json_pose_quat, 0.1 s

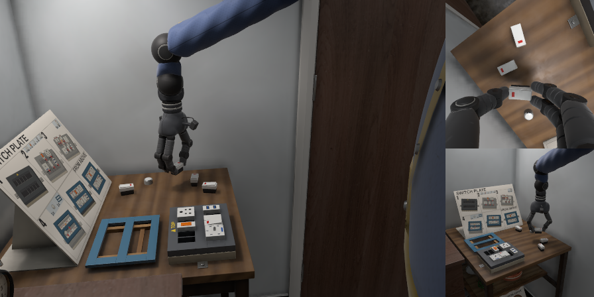R 821 -523 79, 1 -1 -100, 7 100 -1, 40, tips 0 -31 176, 15 31 178, -15 31 178. Base. Camera 194 372 567, 42 -82 -38, -89 -45 -3
{"arm": {"position": [0.821, -0.523, 0.079], "rotation": [0.004, 0.034, 0.999, -0.005], "gripper": 0.040, "thumb": [0.000, -0.031, 0.176], "index": [0.015, 0.031, 0.178], "middle": [-0.015, 0.031, 0.178]}, "base": [0.000, 0.000, 0.000]}

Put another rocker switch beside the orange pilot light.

{"arm": {"position": [0.791, -0.483, 0.092], "rotation": [0.000, -0.118, 0.993, -0.004], "gripper": 0.025, "thumb": [0.000, -0.026, 0.174], "index": [0.015, 0.026, 0.177], "middle": [-0.015, 0.026, 0.177]}}
